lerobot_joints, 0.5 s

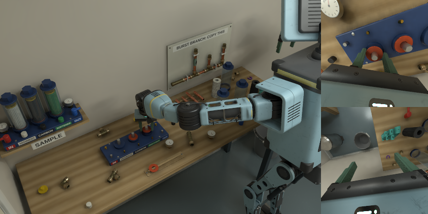R joints 109 65 -87 113 -82 99 -131, 402 -331 272, 0 1 -100, 0 100 1, 110. L joints 85 64 -93 61 92 -73 -34, 470 590 61, 0 1 -100, 50 86 1, 47. Torso joints 508. Base. Camera -506 1095 1190, 64 -39 -67, -54 -84 -2
{"right_j1.pos": 109.1, "right_j2.pos": 64.8, "right_j3.pos": -86.9, "right_j4.pos": 112.7, "right_j5.pos": -81.6, "right_j6.pos": 98.6, "right_j7.pos": -131.2, "right_grip.pos": 100, "left_j1.pos": 85.5, "left_j2.pos": 64.3, "left_j3.pos": -92.7, "left_j4.pos": 60.9, "left_j5.pos": 91.5, "left_j6.pos": -73.4, "left_j7.pos": -33.6, "left_grip.pos": 43, "t1.pos": 507.9, "forward.pos": 0.0, "left.pos": 0.0, "turn_left.pos": 0.0}

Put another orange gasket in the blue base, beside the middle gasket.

{"right_j1.pos": 109.1, "right_j2.pos": 64.8, "right_j3.pos": -86.9, "right_j4.pos": 112.7, "right_j5.pos": -81.6, "right_j6.pos": 98.6, "right_j7.pos": -131.2, "right_grip.pos": 100, "left_j1.pos": 84.6, "left_j2.pos": 63.9, "left_j3.pos": -92.6, "left_j4.pos": 60.3, "left_j5.pos": 91.6, "left_j6.pos": -72.4, "left_j7.pos": -33.9, "left_grip.pos": 55, "t1.pos": 507.8, "forward.pos": -0.1, "left.pos": 0.1, "turn_left.pos": 0.0}
